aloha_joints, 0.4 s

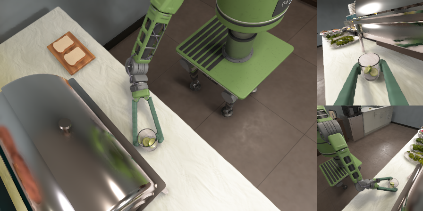R joints 99 91 51 -87 -53 -137, 190 -840 51, 72 -52 -46, -59 -81 0, 79. Torso joints 96. Camera 507 -902 927, -41 21 -89, 66 74 -14
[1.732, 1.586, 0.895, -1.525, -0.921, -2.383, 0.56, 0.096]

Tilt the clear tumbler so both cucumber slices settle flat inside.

[1.732, 1.536, 0.948, -1.525, -0.921, -2.278, 0.47, 0.096]
